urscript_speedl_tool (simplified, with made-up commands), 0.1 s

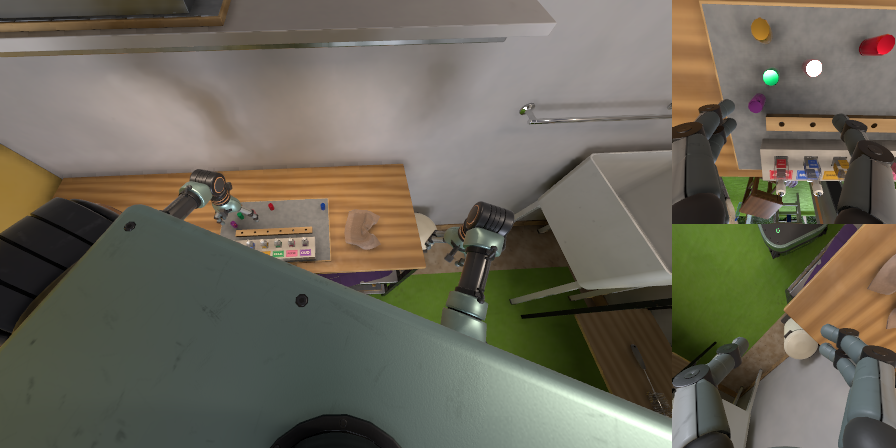R 342 702 234, 0 100 0, -76 0 65, 80, tips 0 -49 146, 12 48 146, -12 48 146. L -367 791 399, 1 100 0, 100 -1 2, 110, tips 0 64 146, 12 -62 147, -12 -63 147. Base. Head 22 64. Camera 865, 0 90 43, 100 0 0

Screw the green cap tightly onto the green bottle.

right: speedl(in_tool([0.000, 0.000, 0.000, 0.00, 0.00, 0.00]), a=5)
right: rq_move(93)
right: set_thumb([0.000, 0.000, 0.000])
right: set_index([0.000, 0.000, 0.000])
right: set_middle([0.000, 0.000, 0.000])
left: speedl(in_tool([0.100, -0.053, 0.026, 0.08, -0.01, 0.08]), a=5)
left: rq_move(64)
left: set_thumb([0.000, -0.014, -0.003])
left: set_index([0.000, 0.043, -0.002])
left: set_middle([0.000, 0.042, -0.003])
set_base([0.000, 0.000, 0.00])
set_head([0.00, 0.00])
